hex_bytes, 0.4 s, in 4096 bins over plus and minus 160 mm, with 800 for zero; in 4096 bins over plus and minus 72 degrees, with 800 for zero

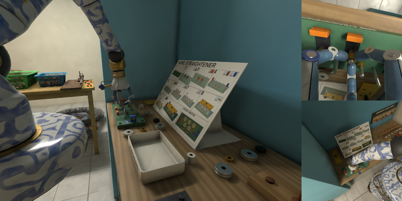R -142 242 702, 7 100 4, 2 -4 100, 15, tips 0 -16 132, 14 7 131, -13 7 132. Base. Camera 280, 0 29 96, 100 -1 0

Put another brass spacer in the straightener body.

8107F98E2800800800FE98007F28018008008007F1805816800800800
